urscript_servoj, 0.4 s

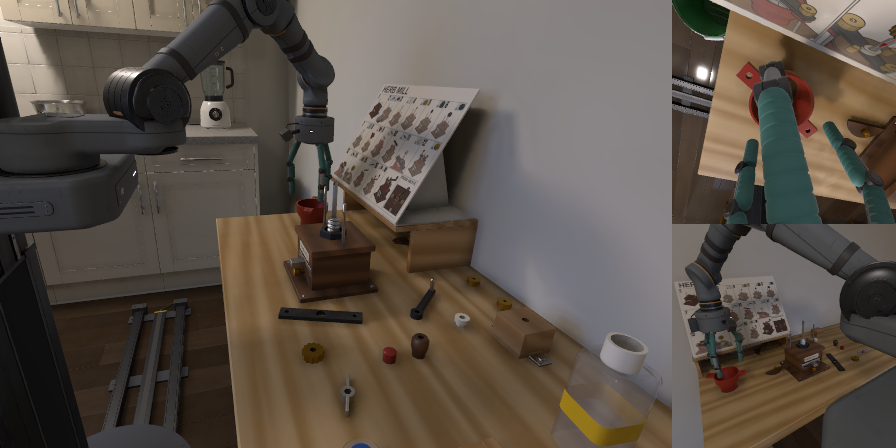R joints 4 -38 44 86 -15 58 -46, 567 228 93, 0 1 -100, 90 -43 -1, 100. Torso joints 776. Base. Camera 303 -732 381, 31 88 -36, 95 -31 4
servoj([0.0760, -0.6714, 0.7742, 1.5087, -0.2588, 1.0040, -0.8050])
rq_move(57)
set_torso([0.776])
set_base([0.000, 0.000, 0.0000])

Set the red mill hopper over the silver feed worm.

servoj([0.0848, -0.6867, 0.8345, 1.5278, -0.2301, 0.9082, -0.7739])
